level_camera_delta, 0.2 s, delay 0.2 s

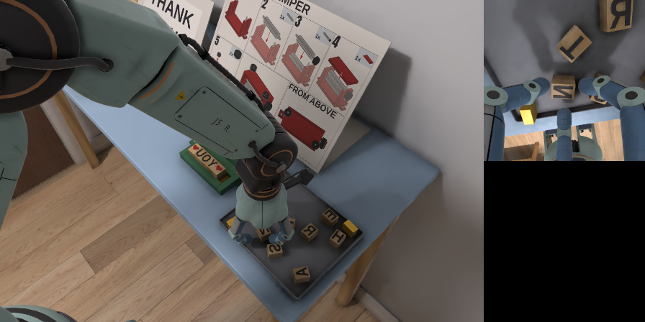R 18 657 348, 0 100 0, -2 0 -100, 38, tips 0 -27 146, 23 13 146, -23 13 146. Base. Camera 687, -2 79 62, 100 3 0

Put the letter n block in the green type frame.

R500500500500500500490t500504500i496498500m504498500 B500500500
